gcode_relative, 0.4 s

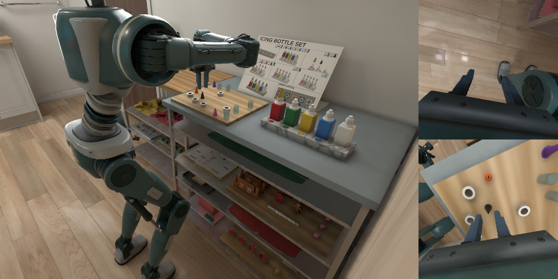R 433 -19 938, -1 0 -100, 99 -14 -1, 28. L 144 290 462, -1 0 -100, -1 -100 1, 61. Base. Camera -311 -790 1309, 61 59 -53, 70 -71 1

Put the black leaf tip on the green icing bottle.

T1 G91 G1 X-0.1 Y0.5 Z-3.7
